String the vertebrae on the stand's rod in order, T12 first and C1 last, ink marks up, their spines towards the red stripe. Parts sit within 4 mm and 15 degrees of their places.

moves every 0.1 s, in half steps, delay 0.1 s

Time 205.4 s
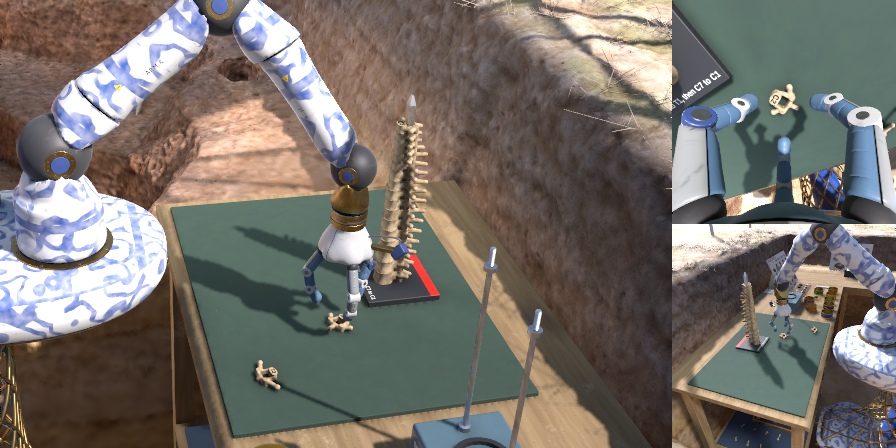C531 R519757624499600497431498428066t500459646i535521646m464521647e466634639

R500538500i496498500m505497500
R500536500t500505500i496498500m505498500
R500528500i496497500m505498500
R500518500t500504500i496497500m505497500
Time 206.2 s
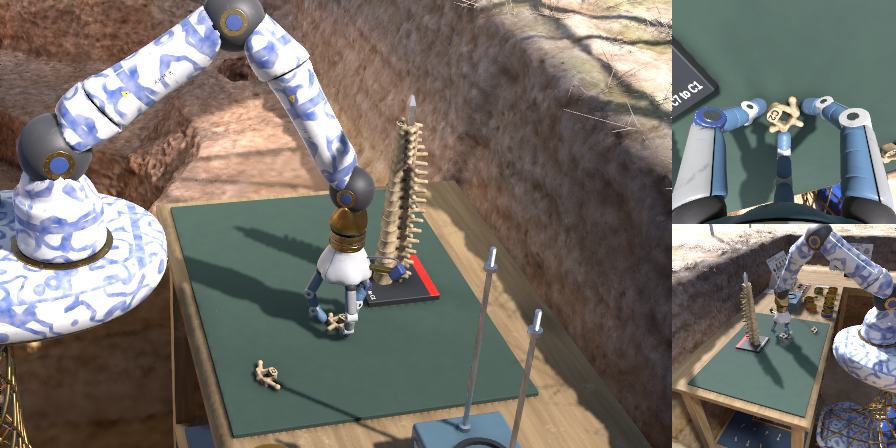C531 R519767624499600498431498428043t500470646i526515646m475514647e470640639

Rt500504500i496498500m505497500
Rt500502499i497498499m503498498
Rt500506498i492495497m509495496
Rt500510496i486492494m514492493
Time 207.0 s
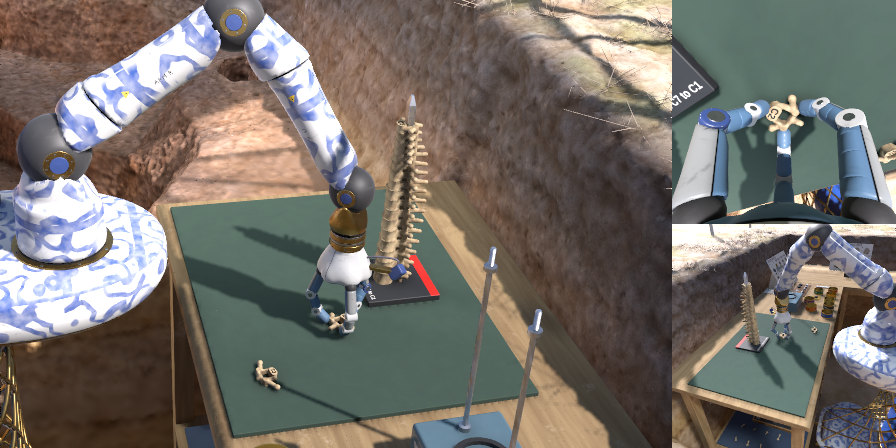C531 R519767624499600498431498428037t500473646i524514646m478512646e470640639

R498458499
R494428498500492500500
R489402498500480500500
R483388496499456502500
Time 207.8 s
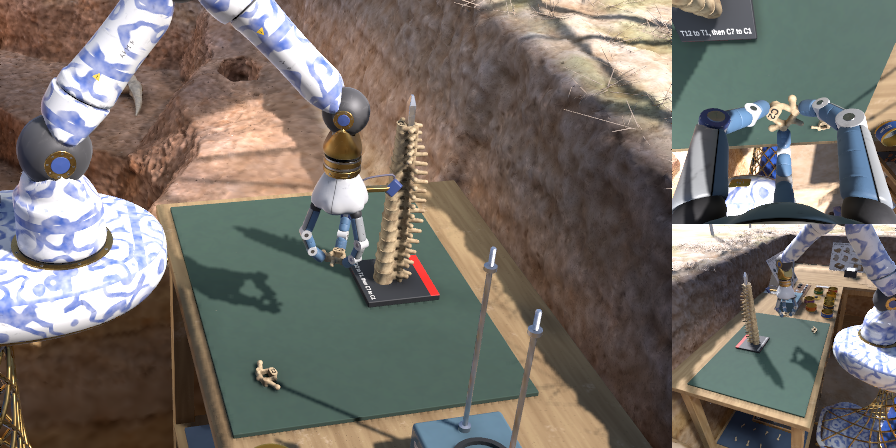C531 R516730624501600496480496402037t500473646i524514646m478512646e451620634

R512392522497406501500
R518394527497406501500
R525396531497406501500
R530400537497408501500
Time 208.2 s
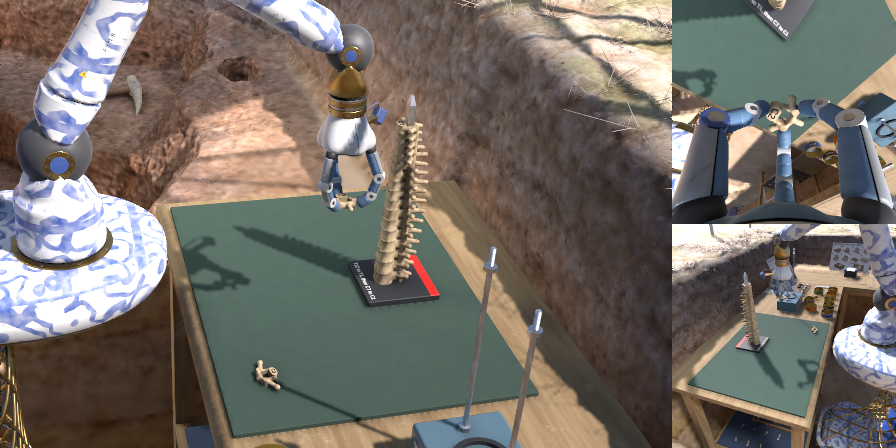C531 R519703630505600495556493417037t500473646i524514646m478512646e439612629

R534404542498408499500
R541408547498406499500
R546412550498406499500
R550416555499410497500
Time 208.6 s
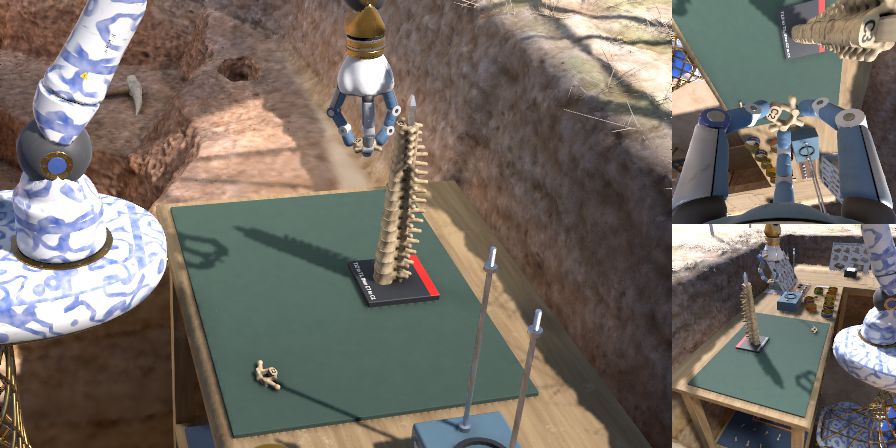C531 R526685638508600497593491464037t500473646i524514646m478512646e440612628

R550420555501416498500
R549430552501434498500
R546446550501454498500
R540470548500474500500
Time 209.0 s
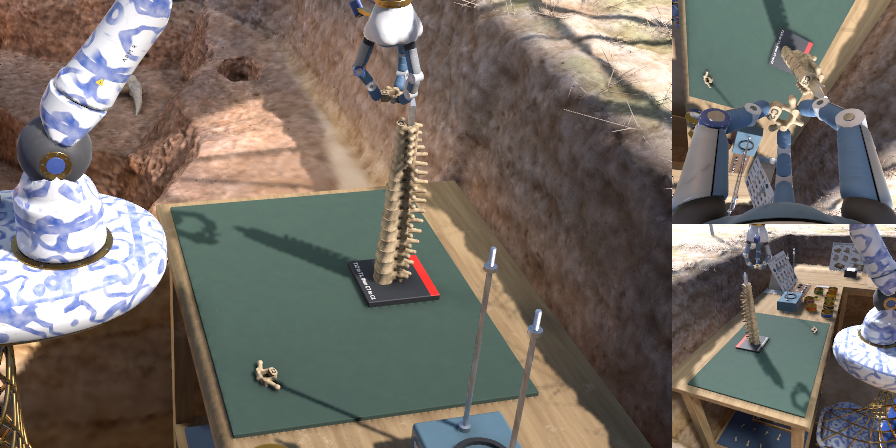C531 R538667651510599503597489522037t500473646i524514646m478512646e453621631

R535492545500486500500
R529504536
R519508525
R510506514
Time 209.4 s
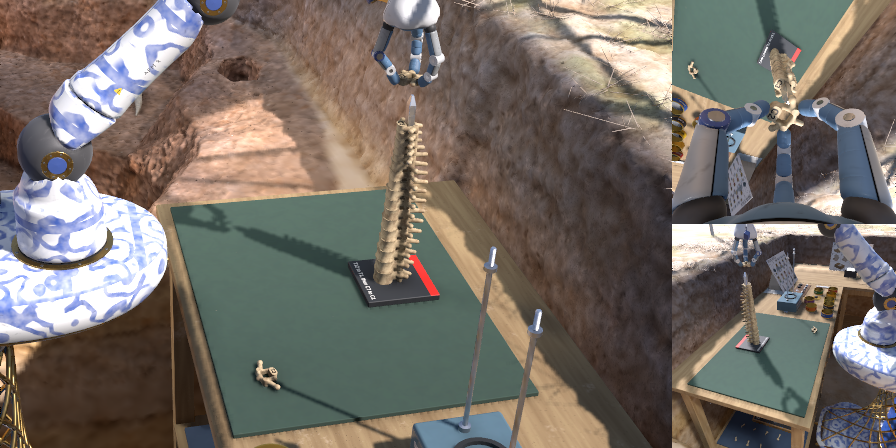C531 R543667658510599503596490528037t500473646i524514646m478512646e461628635

hold
hold
hold
R502512501502498501500
R503524499502498504500
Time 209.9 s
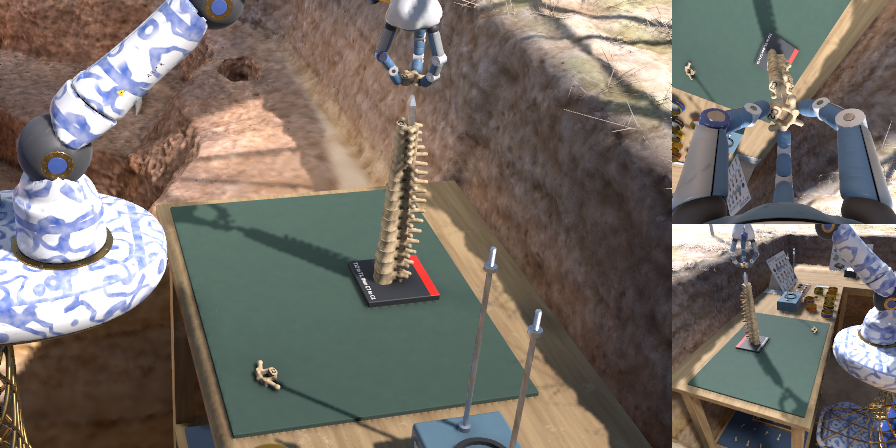C531 R544668659510599503595490528037t500473646i524514646m478512646e463630636

R503532499502498504500
R503536499
R500536500
R498534499
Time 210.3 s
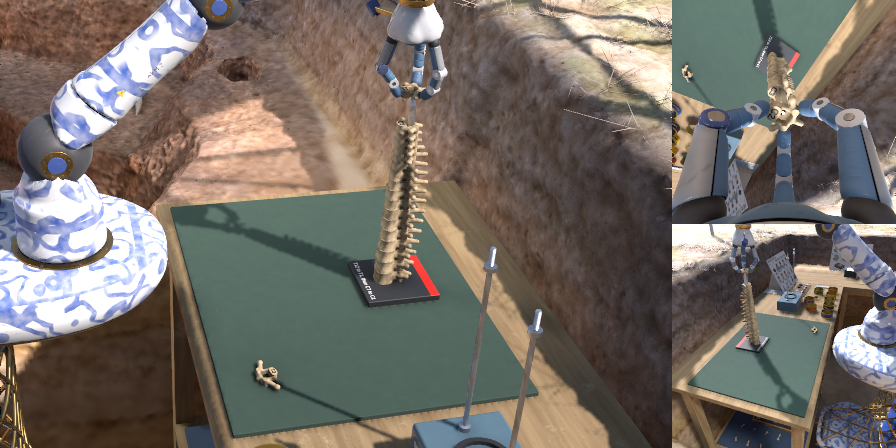C531 R544675660508600505595491529037t500473646i524514646m478512646e462629635

R498536499
R500538500
R500532500
R500520500
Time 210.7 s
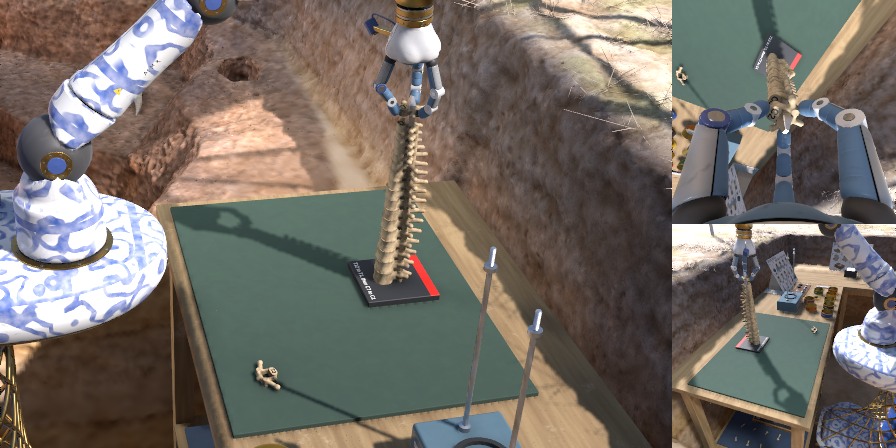C531 R544683659508600505595491529037t500473646i524514646m478512646e461628635

R500508500
R500502500
hold
hold
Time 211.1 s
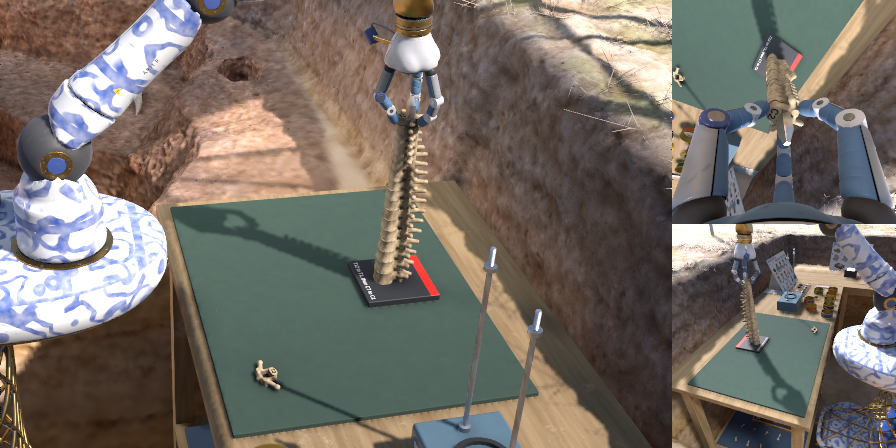C531 R544685659508600505595491529037t500473646i524514646m478512646e460628635

Rt500493500i505503500m496502500
Rt500494499i504502499
Rm497502499
Rt500493500i505503500m496502499
Ri507504501m495503500
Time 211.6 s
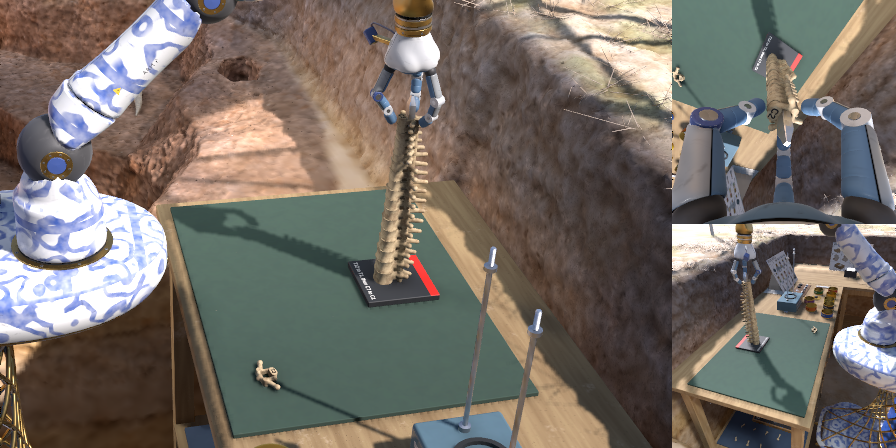C531 R544685660508600505595491529046t500467645i527516645m475514646e460628635

Rt500496501i507504501m494504501
Ri506503501m493504501
Rm494504501
Rm495503500
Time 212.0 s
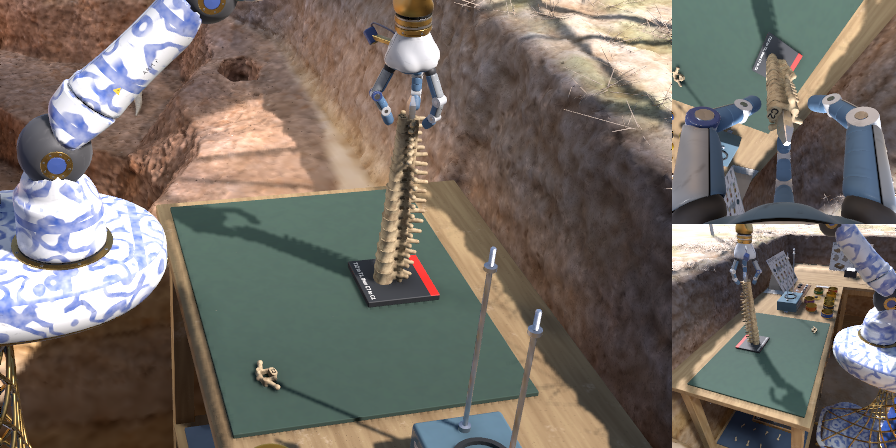C531 R544685659508600505595491529061t500462646i535520646m467519646e460628635

Ri501501500m497502500
hold
hold
R488486497
R477474494
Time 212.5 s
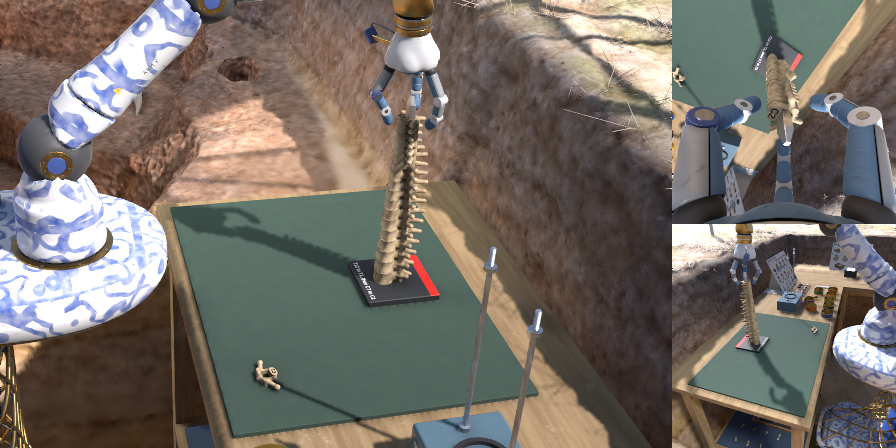C531 R544685659508600505595491529064t500462646i536521646m464520646e459627635

R468476490
R460488488500504500500
R446514483500514500500
R432540479499526502500
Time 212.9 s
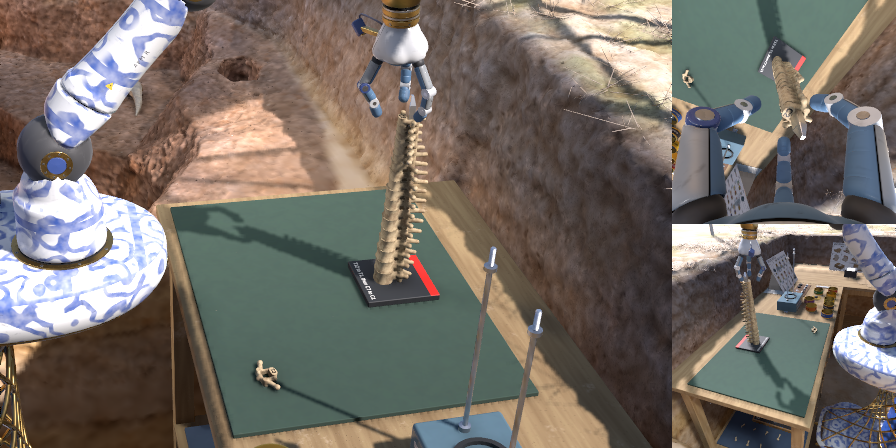C531 R536681657509600505596491526064t500462646i536521646m464520646e450619632

R421558474499548502500
R418568469501570503500
R420570465501584503500
R426568462499590504500
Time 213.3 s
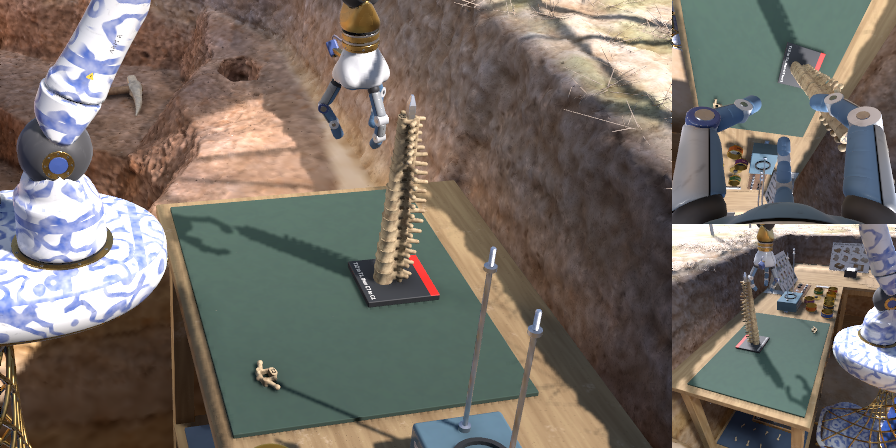C531 R519694651509600501599492485064t500462646i536521646m464520646e436611630

R434566455499590504500
R438566449501590503500
R444566443501590503500
R450566438501590503500
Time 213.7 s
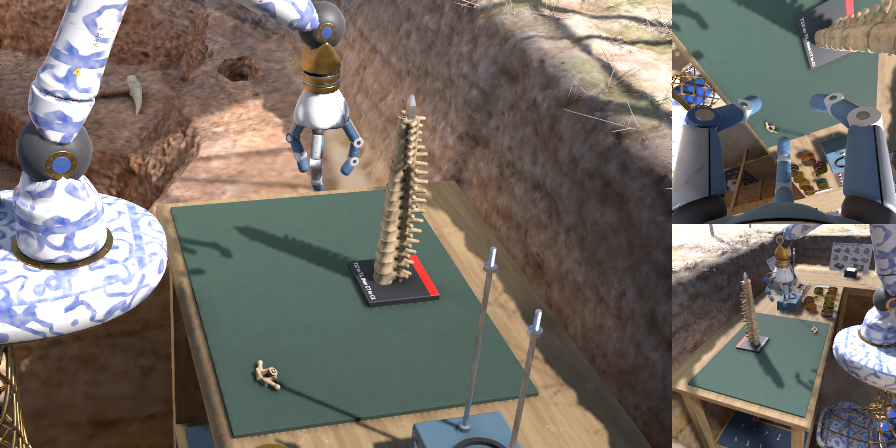C531 R505709640506600497567494426064t500462646i536521646m464520646e430609628

R461566433502590501500
R465564426502592501500
R470562422502590501500
R475562418500590500500
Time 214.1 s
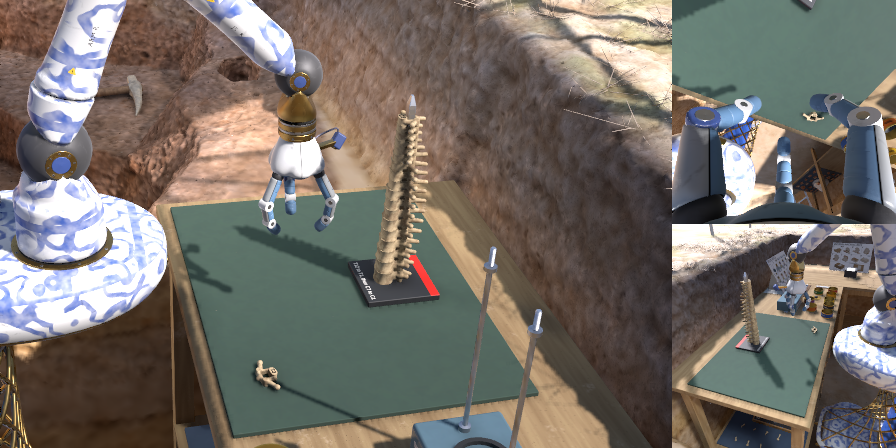C531 R497724625502600496504496400064t500462646i536521646m464520646e433609627

R481558417500590500500
R486556413502588501500
R488558410500586500500
R488558410500580500500
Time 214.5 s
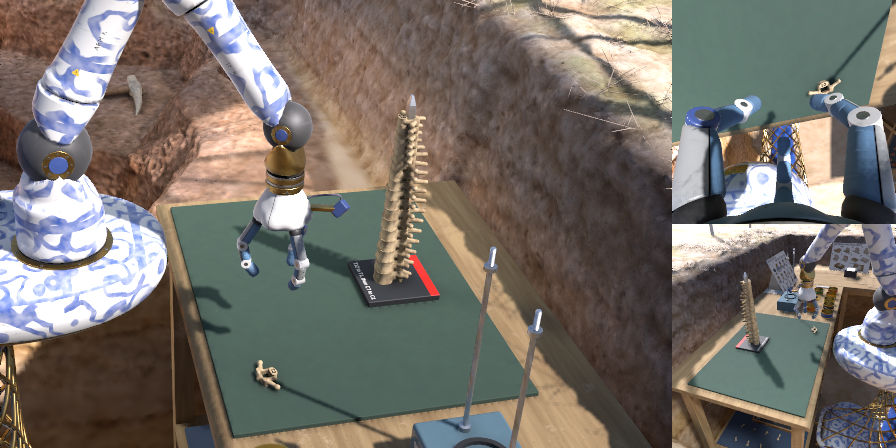C531 R493737606499600498440497420064t500462646i536521646m464520646e443614625

R490554418500562500500
R490552428498540499500
R493548449498522499500
R497544472499510497500
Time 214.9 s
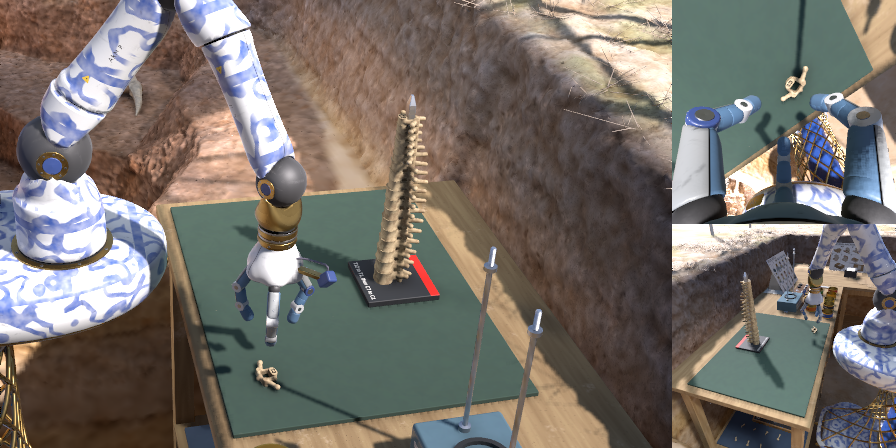C531 R490749589498600498413497451064t500462646i536521646m464520646e454621619

R499536487
R499526497500500500500
R500514500
hold
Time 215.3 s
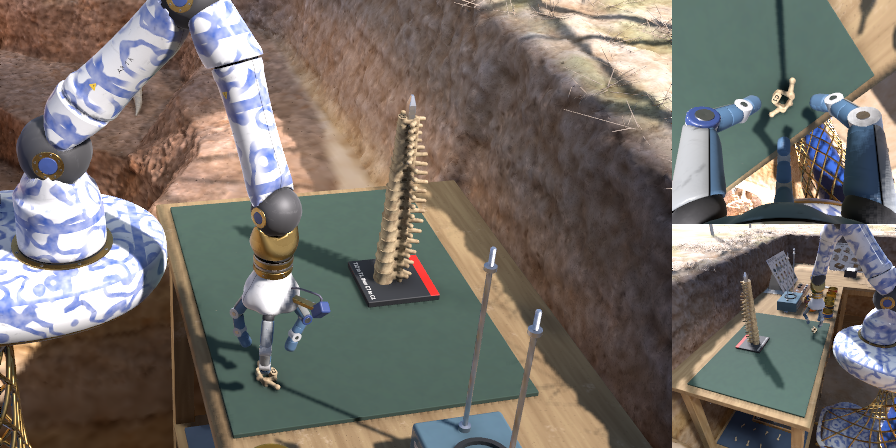C531 R490756586498600498412498453064t500462646i536521646m464520646e459624617

R500500500
hold
hold
R499516502t500505500i496498500m504498500
R499530502
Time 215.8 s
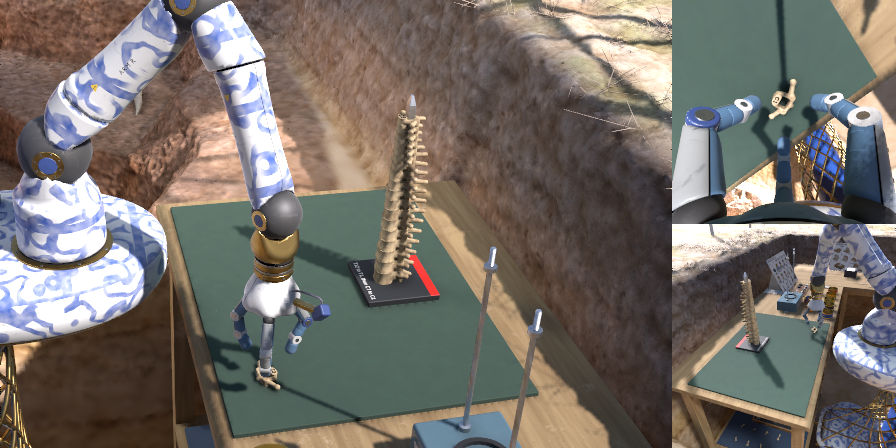C531 R490757586498600498412498453064t500462646i536521646m464520646e460625616

R500536500i496498500m504498500
R500536500t500504500i496498500m504498500
R498528499t500504500i496497500m504498500e513516480
R500518500t500504500i496497500m504498500
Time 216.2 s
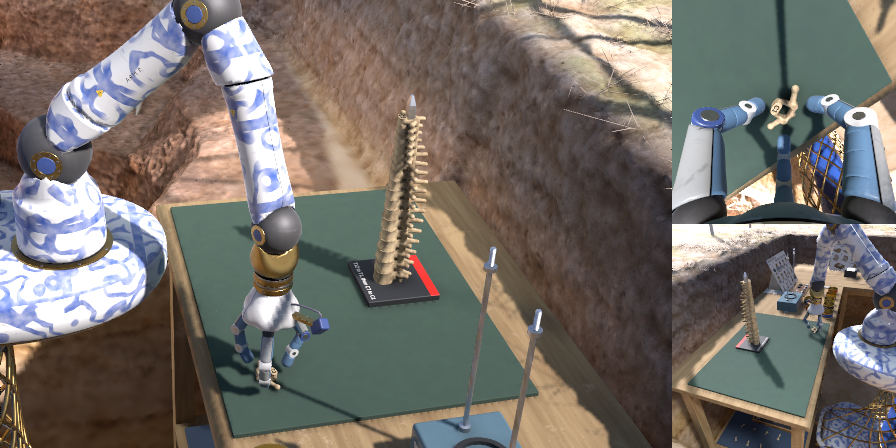C531 R490764586498600498412498453054t500468646i532519646m469518646e464629614

R500508500t500504500i496498500m504498500
Rt500504500i496498500m504498500
Rt500504500i496498500m504498500
Rt500504500i496498500m504497500
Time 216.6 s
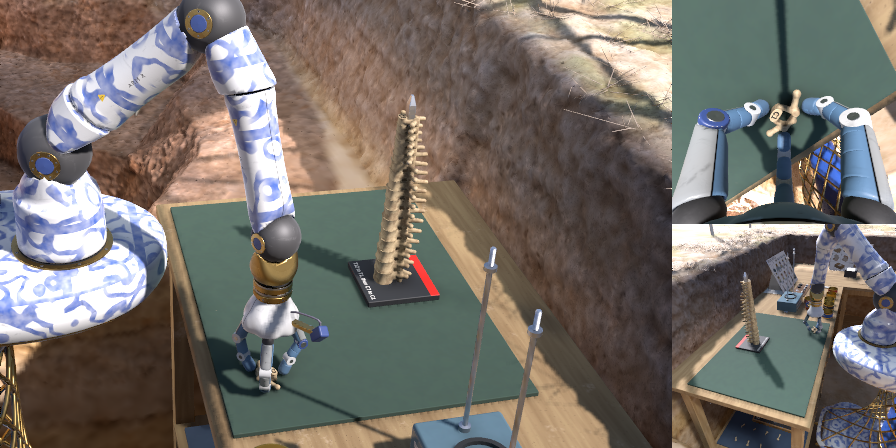C531 R490767586498600498412498453042t500474646i526515646m474515646e465630612

Rt500504500i496498500m504497500
Rt500504500i499499500m501499500
Rt500503499i495497498m505497498
Rt500507496i489494495m511494495
Rt500511495i484491493m516491493
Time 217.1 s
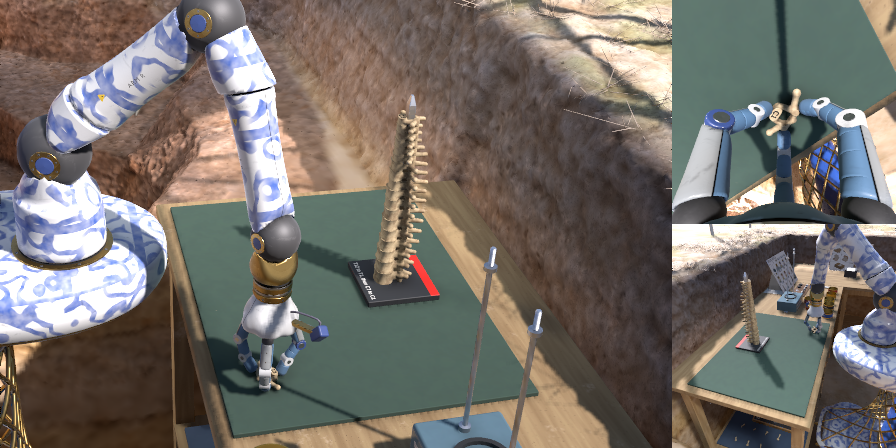C531 R490767586498600498412498453037t500476647i524514646m476514647e465630612

Ri485492494
R500498500i486492494
R500482500m514492494
R501462503
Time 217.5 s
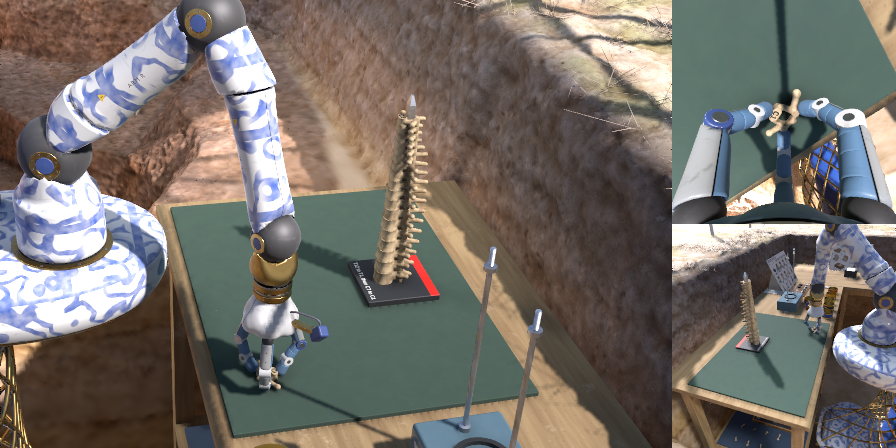C531 R490766586498600498412498453035t500477646i523513646m477513646e464629613

R507444512500498500500
R514432522500492500500
R525422541499474502500
R536414558499456502500
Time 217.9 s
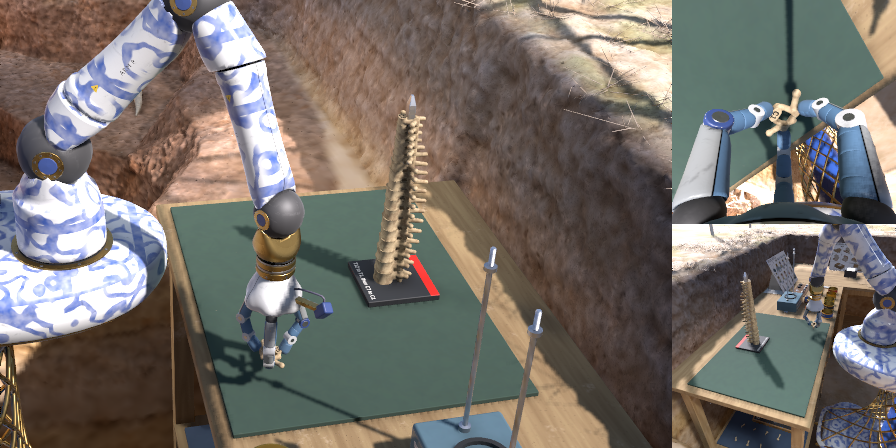C531 R492753590499600498414498448035t500477646i523513646m477513646e455621620

R540412566499436502500
R541412564501422503500
R540414563499414502500
R541416561499410502500
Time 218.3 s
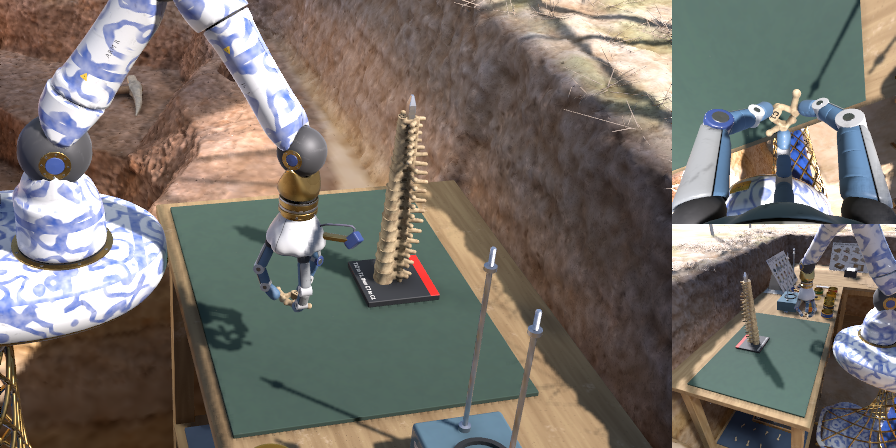C531 R501734604499600497450497414035t500477646i523513646m477513646e443614625

R541418561499410502500
R540418558497412501500
R542418560497412501500
R542418560499412502500
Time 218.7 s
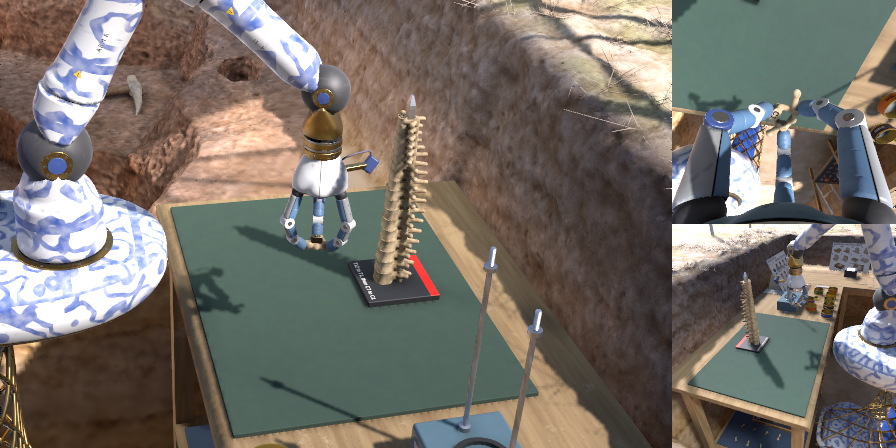C531 R509718615501600495507494400035t500477646i523513646m477513646e438612626

R546418557500412500500
R546418557498412499500
R544420556498412499500
R547420556500412500500
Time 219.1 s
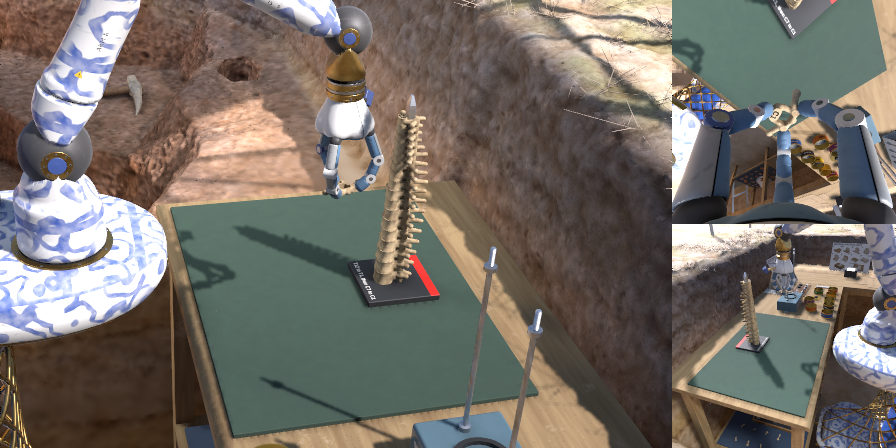C531 R518699628505600494567492426035t500477646i523513646m477513646e437611627

R548420554501412498500
R549420552501414498500
R550420555501420498500
R551422554501430498500m515493494
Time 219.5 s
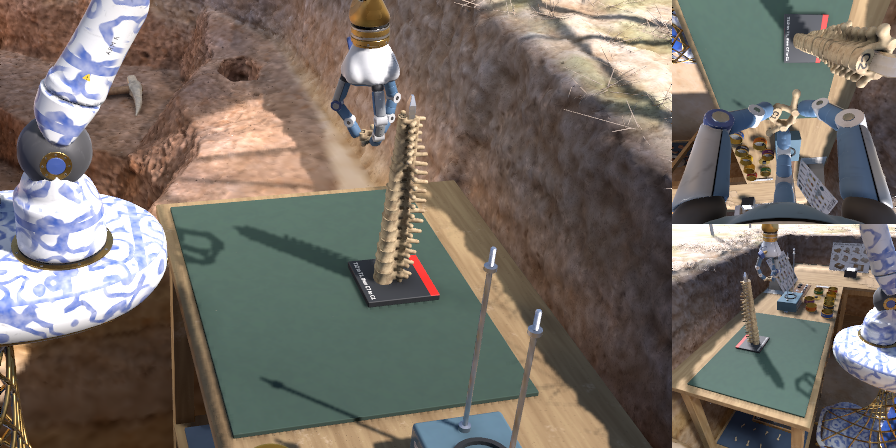C531 R529679642509600499599491491035t500477646i523513646m477513646e444615628

R547434551501448498500
R542450548501466498500
R537476545501482498500
R535498541500492500500
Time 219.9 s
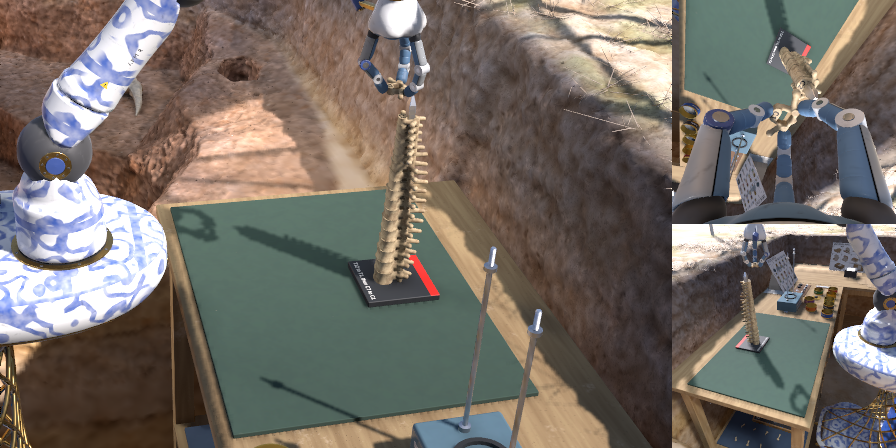C531 R538667652510600502597490524035t500477646i523513646m477514646e454622631

R528508531
R519508522
R508504513
hold
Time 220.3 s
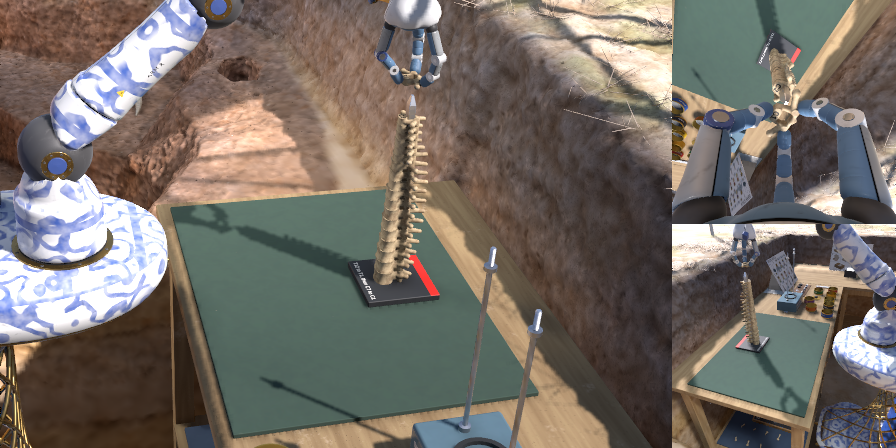C531 R543667659509600502596490528035t500477646i523513646m477514646e463631637

hold
R501500498501500498500
hold
hold
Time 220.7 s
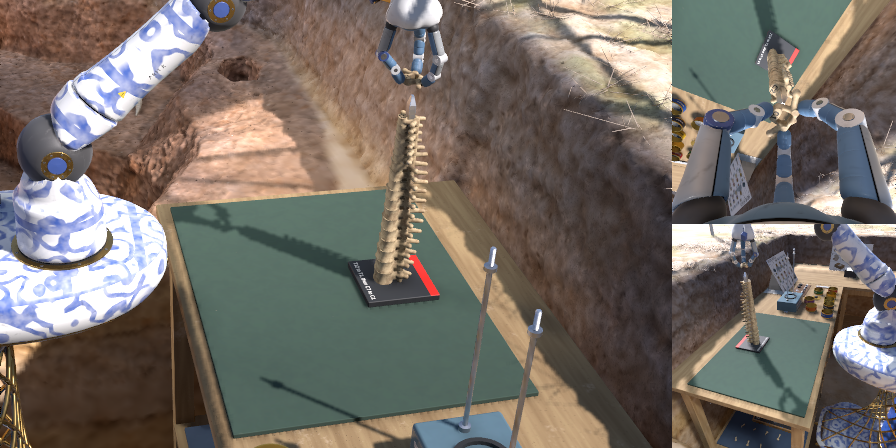C531 R544667659510599503596489527035t500477646i523513646m477514646e463631636

R500514500503500499500
R500528500506500499500
R499534497
R501538498
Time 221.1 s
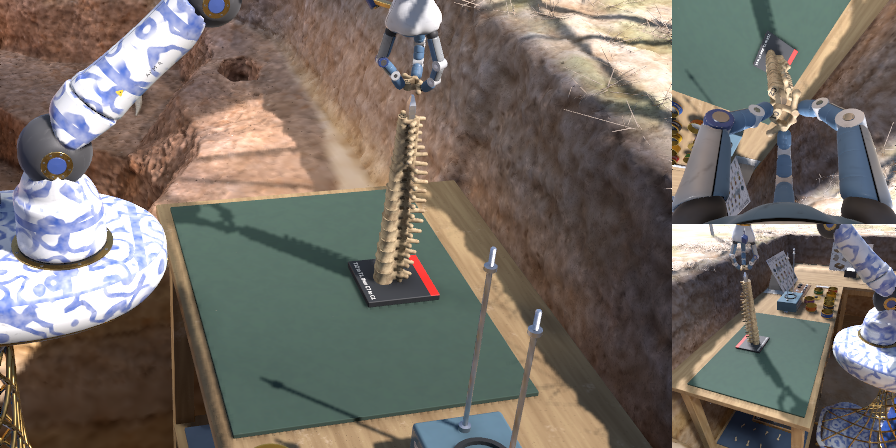C531 R544670660510599505596489527035t500477646i523513646m477514646e461629635

R502538501
R500538500
R500530500
R500522500
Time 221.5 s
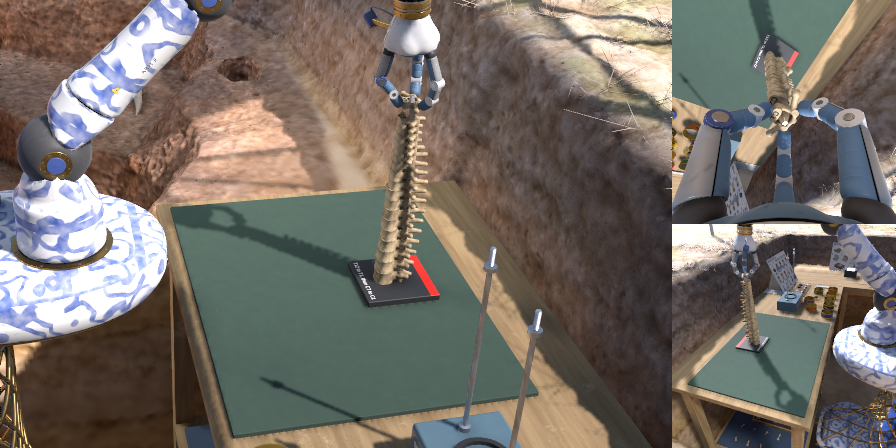C531 R544679659511599505596488527035t500477646i523513646m477513646e459626634

R500512500
R500504500
hold
hold
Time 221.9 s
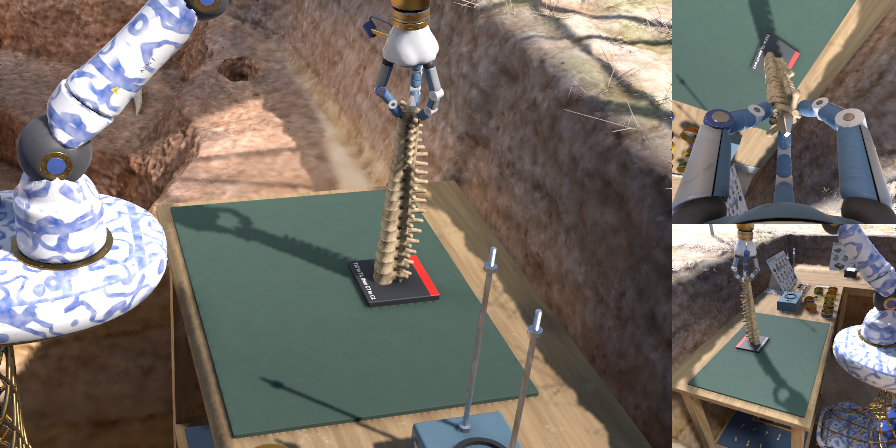C531 R544682659511599505596488527035t500477646i523513646m477514646e459626634

Rt500494500i504502500m496502500
Rt500495499i503502499m497502499
Rt500496498i503502499m497502499
Rt500494499i504502499m496502499
Rt500491501i506504501m494503501
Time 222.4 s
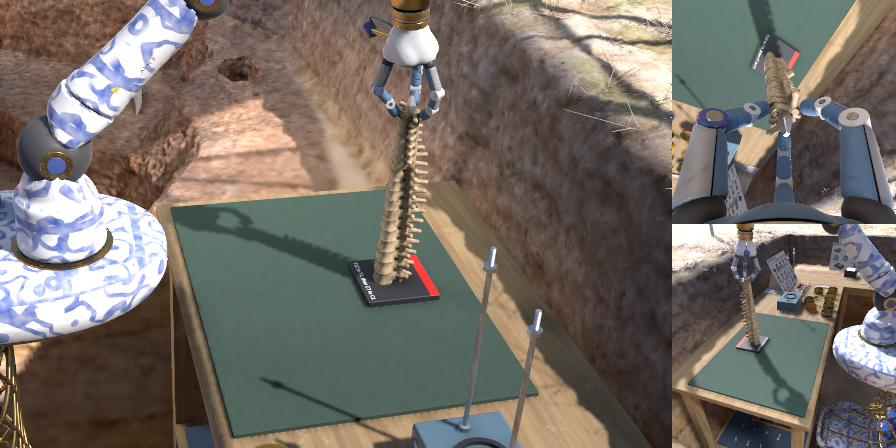C531 R544682659511599505596488527042t500473644i526515645m475515645e459626634

Rt500489502i507504501m493504501
Ri506504502m494504502
Rm496502501
hold
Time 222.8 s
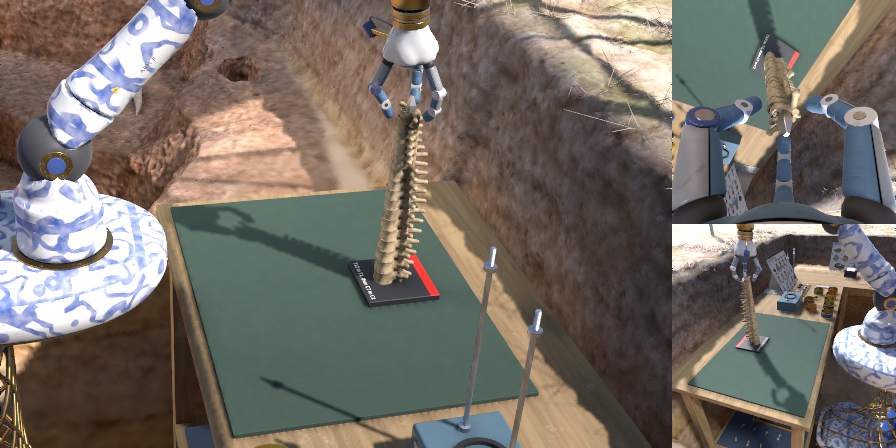C531 R544682659511599505596488527062t500461646i534519647m467519647e459626634

hold
R488484497t500497500i502501500m497502500
R476468493t500491500i507504500m492504500
R467458492t500486500i511507500m488507500
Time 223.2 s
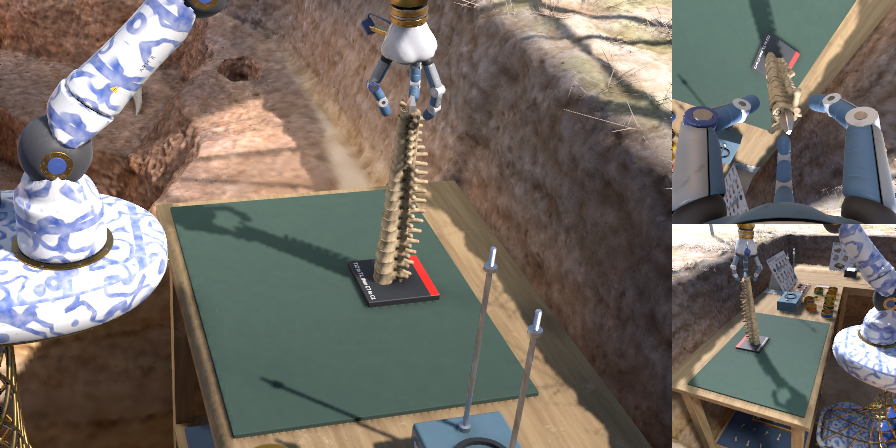C531 R541679659511599505596488527068t500458646i536521647m464521647e456624633

R465456491t500483500i515509500m485508500
R455464489t500483501i516509500m484509500
R441474484t500482500i516509499m484509499
R430482482t500482500i516509500m484510500
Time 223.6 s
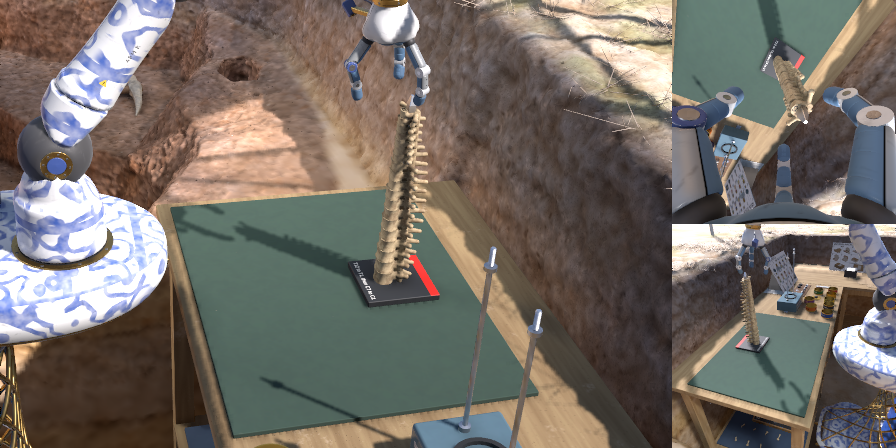C531 R533671657511599505595488527104t500439647i552530647m448530647e450619631

R425488479t500482500i516509500m484510500
R415492476t500490501i512507500m488507500
R406496475t500495500
R415498476t500496499
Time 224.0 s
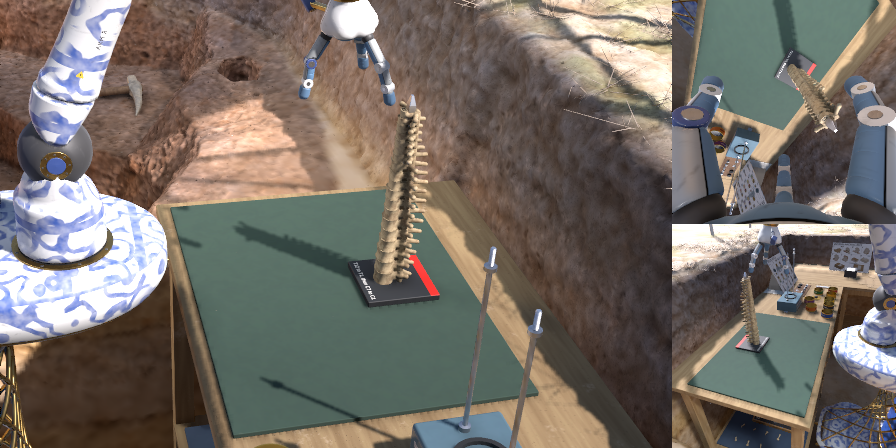C531 R513669651512599505595487527142t500420647i571541647m429541647e427608625

R431500480t500498499
R453500488
R470498492
R486500495
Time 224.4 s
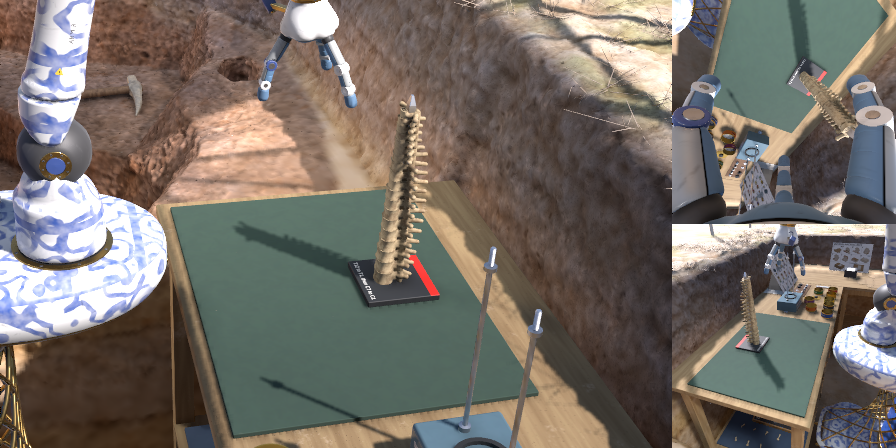C531 R502669648511599505595488527142t500418647i571541647m429541647e417605622

R497500498
R500500500
hold
hold
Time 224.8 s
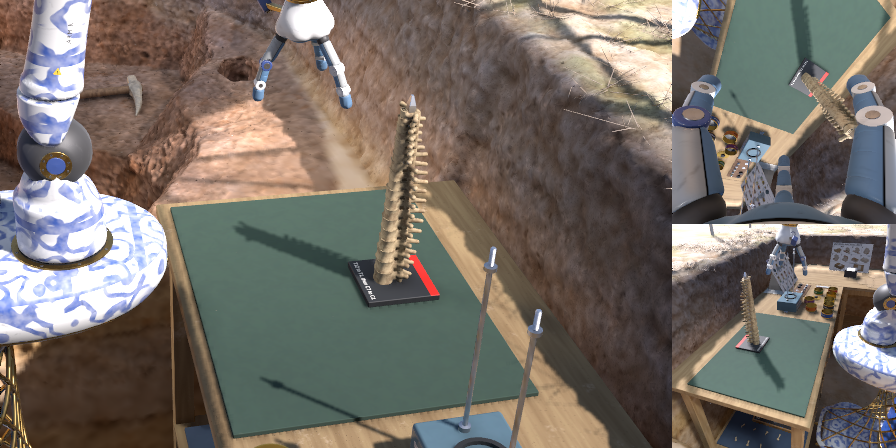C531 R501669648511599505595488527142t500418647i571541647m429541647e415605622

hold
hold
hold
hold
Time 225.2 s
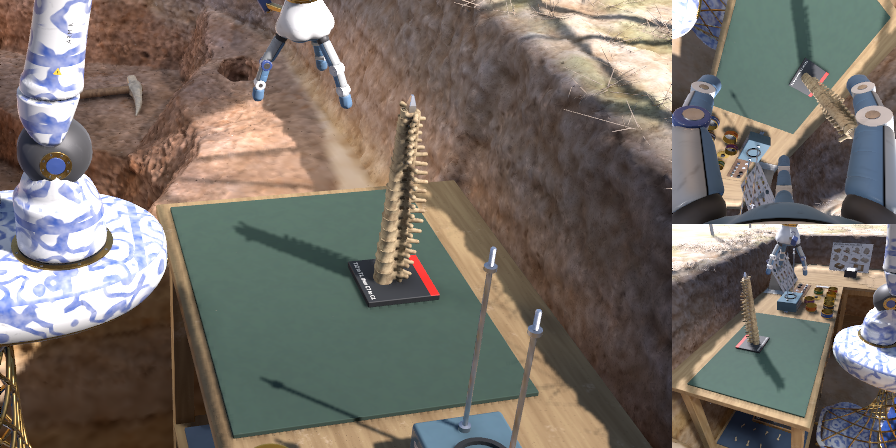C531 R501669648511599505596488527142t500418647i571541647m429541647e415605622

done
